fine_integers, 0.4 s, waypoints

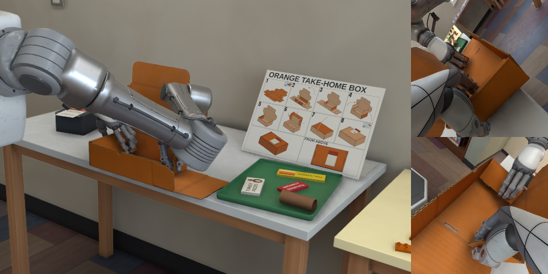R 635 -147 785, 4 -21 -98, -2 98 -21, 0, tips 17 42 133, 24 57 131, 6 58 130, -12 123 130. L 637 104 799, 27 2 -96, 3 100 3, 73, tips 14 -22 133, 25 -112 135, 6 -111 135, -11 -105 131. Base. Camera -625 -1091 1394, 79 53 -31, 57 -82 4
63476,-14726,78519,-325,30825,-3321,0,1736,4247,13256,2392,5655,13124,562,5761,13035,-1244,12311,12953,63678,10383,79852,457,28630,354,7301,1401,-2245,13350,2488,-11194,13493,645,-11139,13537,-1138,-10543,13114,0,0,0

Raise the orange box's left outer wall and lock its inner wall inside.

63137,-15127,77007,-486,31095,-4415,0,2088,6072,12427,2318,5189,12920,573,4799,12534,-991,11301,13338,63810,10413,79701,415,28630,456,6412,1404,-2544,13313,2510,-10430,13633,641,-10629,13536,-1108,-10462,13111,9,-56,3
